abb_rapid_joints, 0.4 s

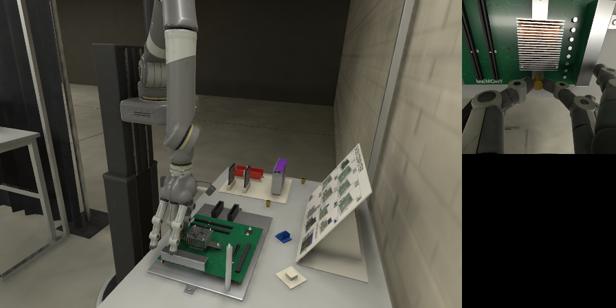R joints 45 46 -4 126 4 7 35, 319 -322 71, -1 -6 -100, -1 -100 6, 11, tips 0 -20 175, 30 94 176, 0 14 177, -30 95 176. Torso joints 956. Base. Camera 674 -950 566, -29 89 -34, 95 32 3
MoveAbsJ [45.5,46.4,-4.2,125.6,4.1,6.8,35.0], vmax, fine, tool0;
g_MoveTo 10.7;
Set_thumb [0.0,-19.8,175.1];
Set_index [30.3,94.0,176.3];
Set_middle [0.0,14.2,177.5];
Set_ring [-30.3,94.7,176.4];
Set_torso [955.9];
Set_base [0.0,0.0,0.0];

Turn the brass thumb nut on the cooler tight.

MoveAbsJ [46.0,46.2,-3.8,125.7,2.3,6.7,32.9], vmax, fine, tool0;
g_MoveTo 16.9;
Set_thumb [0.0,-23.6,175.1];
Set_index [30.3,94.6,176.1];
Set_middle [0.0,17.9,177.5];
Set_ring [-30.3,96.2,175.3];
